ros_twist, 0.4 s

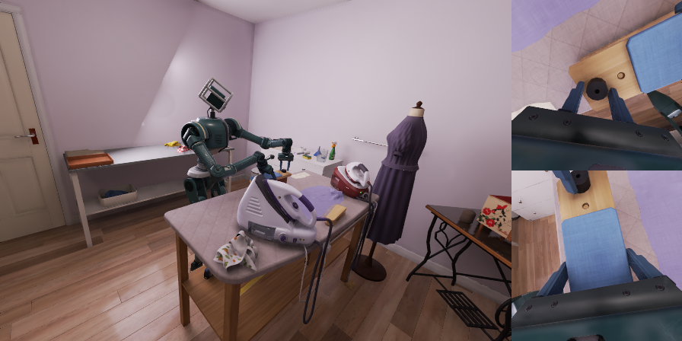R 484 72 991, 20 57 -80, 94 -35 -2, 100. L 540 224 1016, 1 0 -100, -87 -50 -1, 45. Base. Camera 1001 -1265 1536, -40 85 -34, 89 45 8

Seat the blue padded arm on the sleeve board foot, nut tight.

right_twist: {linear: {x: 0.000, y: 0.000, z: 0.000}, angular: {x: 0.00, y: 0.00, z: 0.00}}
right_gripper: {position: 0.090}
left_twist: {linear: {x: 0.000, y: 0.000, z: 0.001}, angular: {x: 0.00, y: 0.00, z: 0.02}}
left_gripper: {position: 0.001}
cmd_vel: {linear: {x: 0.000, y: 0.000}, angular: {z: 0.000}}
